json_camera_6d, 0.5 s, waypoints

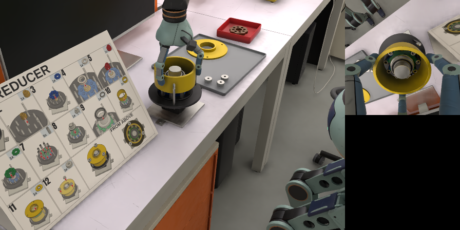R 5 -123 1009, 0 79 62, -100 -3 4, 107, tips 0 -63 147, 54 31 147, -52 30 147. Base. Camera 657, 0 -79 -61
{"arm": {"position": [0.005, -0.123, 1.009], "rotation": [-0.053, 0.616, -0.786, -0.999, -0.031, 0.042], "gripper": 0.107, "thumb": [0.000, -0.063, 0.147], "index": [0.054, 0.031, 0.147], "middle": [-0.052, 0.030, 0.147]}, "base": [0.000, 0.000, 0.000]}

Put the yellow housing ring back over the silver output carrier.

{"arm": {"position": [0.006, -0.114, 1.017], "rotation": [-0.053, 0.616, -0.786, -0.999, -0.034, 0.040], "gripper": 0.093, "thumb": [0.000, -0.050, 0.147], "index": [0.034, 0.020, 0.147], "middle": [-0.032, 0.020, 0.146]}, "base": [0.000, 0.000, 0.000]}
